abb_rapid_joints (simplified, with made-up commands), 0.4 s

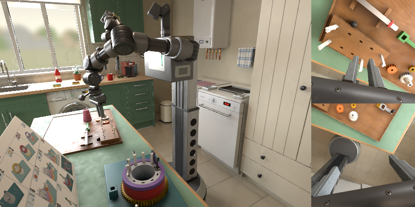R joints -38 146 61 137 -61 31 160, 372 -228 346, 0 0 -100, 50 -87 0, 110. L joints 102 3 -124 80 -61 23 -2, 551 84 126, -11 2 -99, 19 -98 -4, 21. Torso joints 845. Base. Camera 743 1053 482, -47 -83 -31, -86 50 -4
T_ROB_R: MoveAbsJ [-37.7,146.0,61.0,136.7,-61.0,30.9,159.7], v10, fine, tool0;
T_ROB_R: g_MoveTo 110.0;
T_ROB_L: MoveAbsJ [101.8,2.8,-123.9,79.5,-61.4,23.1,-1.8], v10, fine, tool0;
T_ROB_L: g_MoveTo 20.8;
Set_torso [845.5];
Set_base [0.0,0.0,0.0];

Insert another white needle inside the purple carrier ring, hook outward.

T_ROB_R: MoveAbsJ [-37.8,146.1,61.1,136.7,-60.9,30.9,159.8], v10, fine, tool0;
T_ROB_L: MoveAbsJ [101.4,-7.3,-126.9,70.6,-59.2,30.5,-19.2], v200, fine, tool0;
